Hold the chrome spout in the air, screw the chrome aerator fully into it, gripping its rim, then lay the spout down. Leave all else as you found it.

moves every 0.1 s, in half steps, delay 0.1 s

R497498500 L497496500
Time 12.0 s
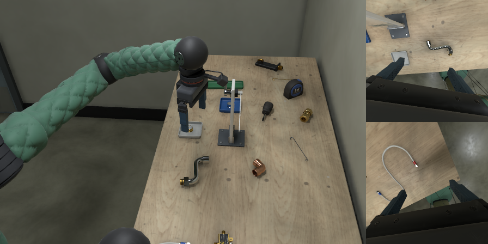C539 R471686332500600500456500410110e401645228 L499677474500600500456500410110e418676554

B499502501
B497508502
R497496500 B495517504
B493525506
L499500504 B490532509
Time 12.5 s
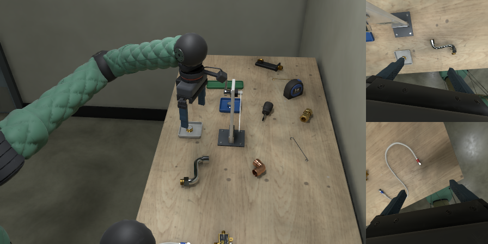C539 R472686338500600500457500410110e403645232 L499677481500600500456500410110e417677558

B488538510
B486544512
B485549513
B484551514
B484551513
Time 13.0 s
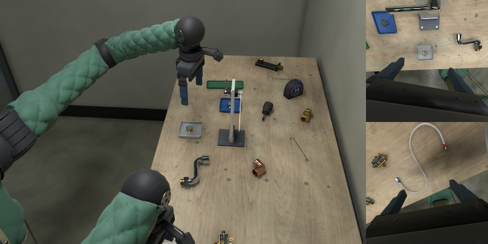C539 R477686367500600500460500408110e412645257 L498677511500600500460500408110e413677583

B485550514
B485548513
B486543512
B488539510
B491531509
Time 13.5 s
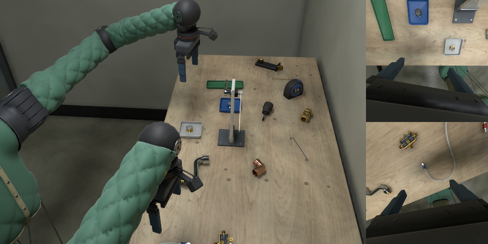C539 R481686400500600500464500407110e421645286 L496677544500600500464500407110e408676613

B493524507
B495515504
B498507502
hold
hold
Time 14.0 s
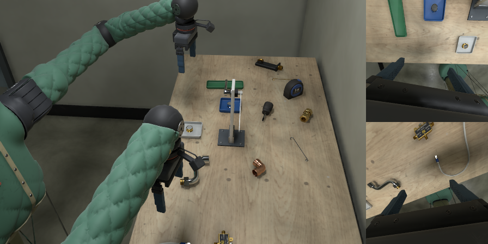C539 R482686411500600500466500406110e425645299 L494677556500600500466500406110e406676625

hold
hold
hold
hold
hold
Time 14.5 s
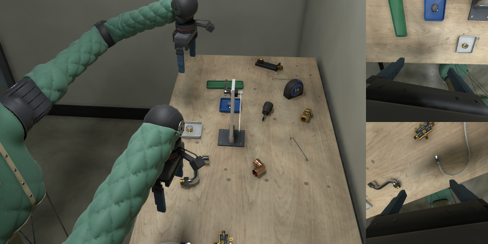C539 R482686412500600500466500406110e425645300 L495677556500600500466500406110e405677626

R500500508500500500460 L503498497500500500460
R504504522500498500460 L511502497500500500460
R512510546500496500460 L528508496500496500460
R521516567500492500461 L542516492500490500460
R527520583500490500500 L555526487500484500460
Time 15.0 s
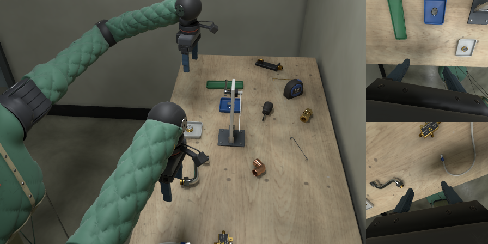C539 R485688418500600500468500405066e428646304 L499679555500600500468500405074e407676625

R531524592501488499500e557514586 L562532485501480499469
R532524593501486499500e555510592 L563536484501476499500
R532524593501484499500 L563540481500474497500
R533524592501484499500 L561542480500474497500
R535524593501484499500e529520561 L561544480500474497500e543466479
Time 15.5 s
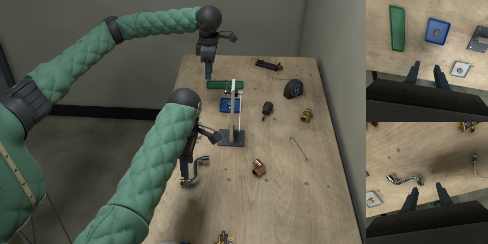C539 R494695442499600500480500402045e441648324 L516689551500600500487500401036e416670622

R538528593500484497500e542520600 L560546478500474500500e544460475
R537530590499484499500e540526605 L557544476499474499500e543452476
R534532582500486500500e534530597 L553544477501478499500e544460475
R532526566501488499500 L543534479501484499500e541466475
R521520548 L526524480499490499500e530478481
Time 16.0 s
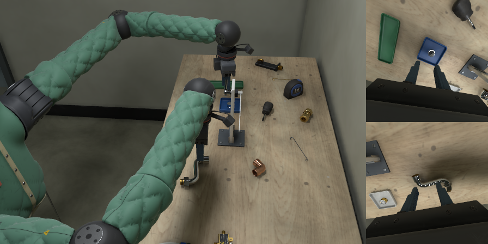C539 R504703465499600500493500400045e451652347 L531701546499600501507501400036e425662617

R510512528500496497500 L512510487499496499500
R502500513 L503500494
hold
R499498499
hold
